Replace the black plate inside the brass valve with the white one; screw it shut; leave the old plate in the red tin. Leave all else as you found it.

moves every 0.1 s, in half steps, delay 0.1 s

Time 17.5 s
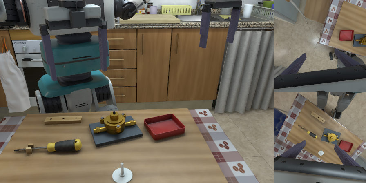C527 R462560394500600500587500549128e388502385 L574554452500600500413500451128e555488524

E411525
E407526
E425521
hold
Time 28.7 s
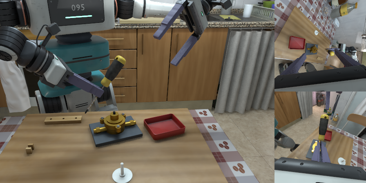C527 R474577400567564537549500413005e355530386 L521550418440567457451426454128e565534518

L434478480501514494500e498466450
Re503496499 L441482484500512491500e497468456
L449486490500510491500e494470463
L455488496500510491500e494466472
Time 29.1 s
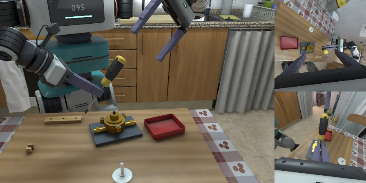C527 R474576400567564537549500413005e355529386 L506545414440572464441430459128e565526505

L462492495502508492500e494472472
L469494496502506492500e494476477
L476496499501504494500e495480484
L482496500500504496500e496482491
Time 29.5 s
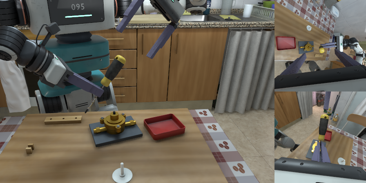C527 R474577400567564537549500413005e355529386 L499544413443575467435434461128e563521500

L487496498
L494498499501500498500
hold
hold
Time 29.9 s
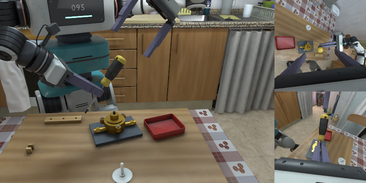C527 R474577400567564537549500413005e355529386 L497543413444577468433436462128e563518499

hold
L489514495500502500460
L479528489498502499460
L470542485498500499460
L467550481
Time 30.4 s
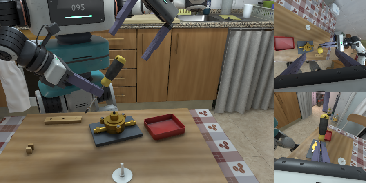C527 R474577400567564537549500413005e355529386 L494546411444577469433436463128e562519497

L465550480500500500500
L467544481500500500460
L470542483500500500464
L471540486
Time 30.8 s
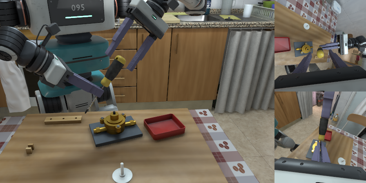C527 R474577400567564537549500413005e355529386 L487557407444577469433436463067e561523492

L477530488e493502483
L485522490
L494510495
L498502499
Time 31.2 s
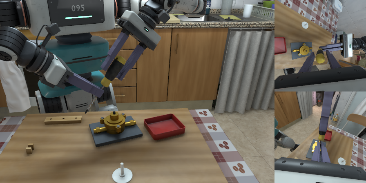C527 R474577400567564537549500413005e355529386 L481564404444577469433436463052e559524488

hold
L500500500500500500460
L500500500500500500460
L500500500500500500460
hold
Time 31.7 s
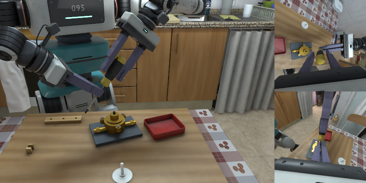C527 R474577400567564537549500413005e355529386 L481565404444577469433436463048e559524488

L500500500500500500460
L502500501500500500471
hold
hold
hold
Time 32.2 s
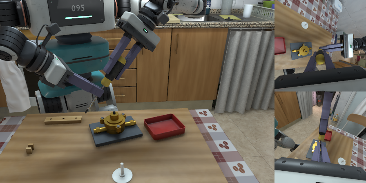C527 R474577400567564537549500413005e355529386 L482565404444577468433436463028e560525488

hold
R500500500500500500525
hold
hold
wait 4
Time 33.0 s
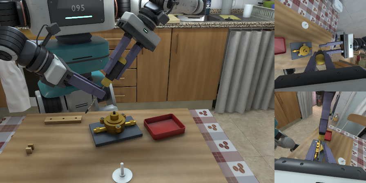C527 R474577400567564537549500413030e355529386 L482565404444577469433436463028e560524488

hold
R493494496
R480482490
R470482485
R460496482
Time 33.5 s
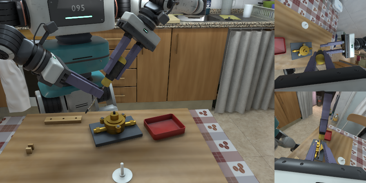C527 R471574398567564537549500413030e351529388 L482564404444577469433436463028e560524488

R457526483500500500540 L499498502495510493500
R462562490500500500540 L498496504485528481500
R477582502501504498540e480522513 L498494508472550471500
R496584513502510496540 L498494513465568462500
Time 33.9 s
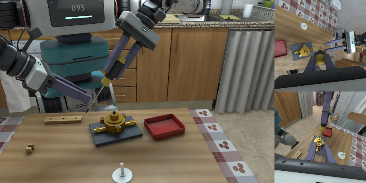C527 R463583396567564537548500412030e345533391 L481564405447580470422441479028e559523486

R513578522501516498540 L500494518462578459500
R524568528501518498521 L504494522465580458500
R528556525502516496500 L504494527469582460500
R522552518 L503496526470584461500e490486484
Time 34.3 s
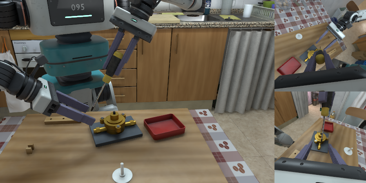C527 R465598400572563531539500408070e345537391 L482563409456586475413466535028e557521483

R519548512500504500500 L499500520473588464500e487484480
R515544505 L497502514475590465500e482486473
R510536503 L493502510478590467500e477488466
R504528502 L489504504480590468500e472488462
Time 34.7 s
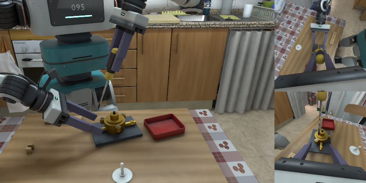C527 R470609403574562528535500406076e350541390 L482563413467593482451500587028e554518478

R501520498 L486506497484592470500e468490457
R500518500 L485510495487592471500e464492455
R497518501 L484514492489594472500e461494456
R496518500 L483516489493594474500e459494457
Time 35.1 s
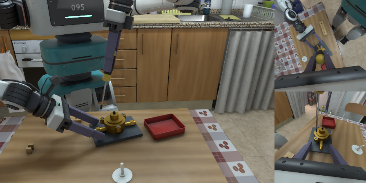C527 R471613403574561528535500406076e351544390 L479564413480597489521515597028e547516469

L481516488496594478500e456496458
L481516488499596479500
L483514489503588481500
L485510490503570486500
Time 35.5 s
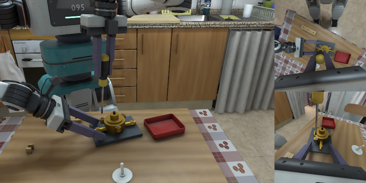C527 R471613403575560528535500406076e351544390 L474568411495600497587506549028e534516457

L490506493502546492500
L497504496501522498500
L501502498500506500500
hold
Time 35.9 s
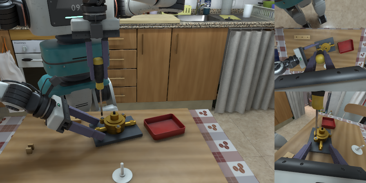C527 R471613403575560528535500406076e351544390 L472569410500600499598500522028e531516455

L501498498500500500500
hold
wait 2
L499506497
L499512497
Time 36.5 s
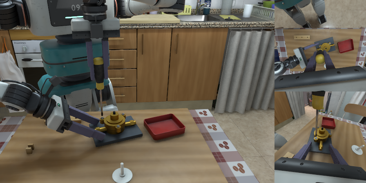C527 R471613403575560528535500406076e351544390 L472570410500600499598500522028e531516455

L501514498
L501514498500494500500
L501508498502456501500e498496499
L501506498502414501500e501488503
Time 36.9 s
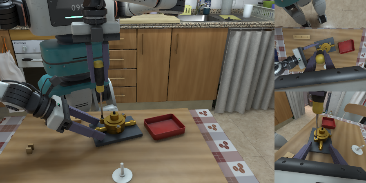C527 R471613403575560528535500406076e351544390 L472572410500600499594500535028e531517455

L500506500500394500500
L500506500500386500500
L500506500502382501500
L501506498502382501500e499488502
